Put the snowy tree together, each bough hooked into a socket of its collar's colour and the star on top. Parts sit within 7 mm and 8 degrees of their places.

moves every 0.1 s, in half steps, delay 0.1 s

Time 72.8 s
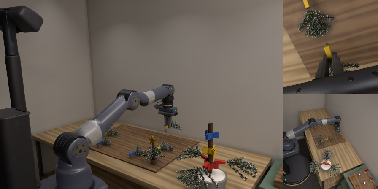C511 R537621607501600501423500564011e480561542

R528476429
R534472416501500497500
R538468408504500494500
R538466408506500494500
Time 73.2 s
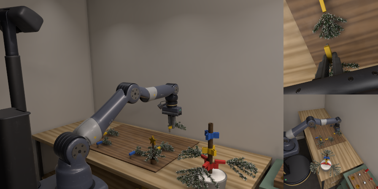C511 R542617594502600501423500564011e481551534

R539464408507500491500
R538464410508502487500
R535460407507502485500
R531462406504500488500
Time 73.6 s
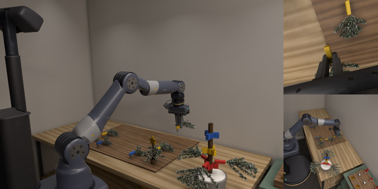C511 R551610574509599507424502564011e479537520

R531464406502500493500
R529466403
R525470402496502499500
R523472398494502502500
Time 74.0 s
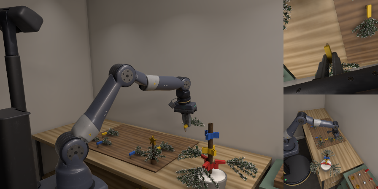C511 R558602551515599509424506565011e476527506

R522476401494500506500
R522480399493500511500
R523482396493500511500
R523484396493500511500
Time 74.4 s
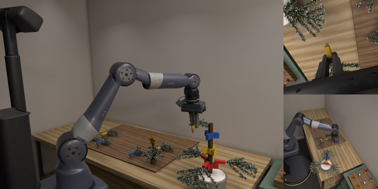C511 R563598532510599505424505565011e478527500

R522486401495500510500
R523486398497502510500
R522490401496502508500
R522492405
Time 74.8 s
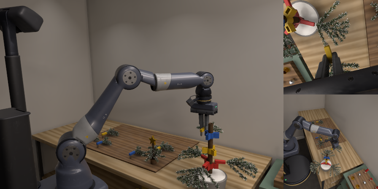C511 R569594507502600501424501565011e485530490

R519494421499500503500
R515496433
R511500454
R506500468
